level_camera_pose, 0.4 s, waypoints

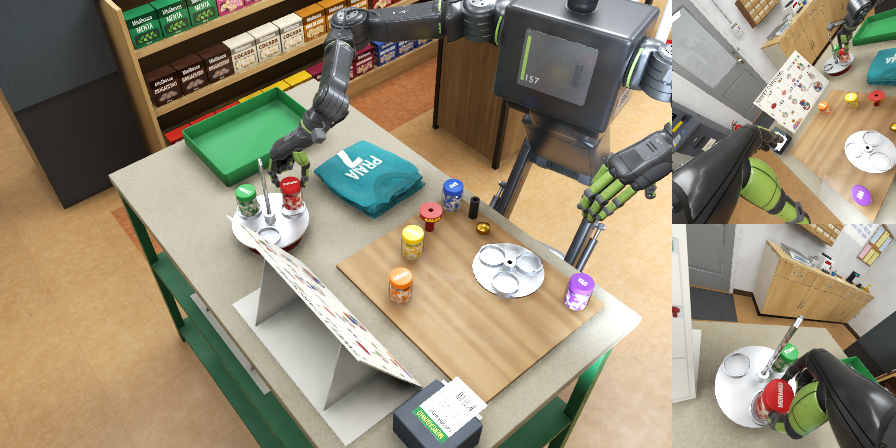R -165 996 1083, -2 98 -18, -100 -1 7, 28, tips 15 17 124, 15 74 126, 6 45 62, -10 43 56, -22 42 51. L 428 753 743, 1 100 0, 98 -1 21, 96, tips 15 12 123, 21 -106 124, 4 -106 125, -13 -107 122, -28 -104 102. Base. Camera 1955, -4 73 69, 100 6 0
R459749521498598482400499507028t500500500i500500500m500500500r500500500l500500500 L607688436501600500598499521096t500500500i500500500m500500500r500500500l500500500 B500500500

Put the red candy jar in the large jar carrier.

R459750521499598482400500506013t501515498i502485497l501499501 L607688436501600500598499522096
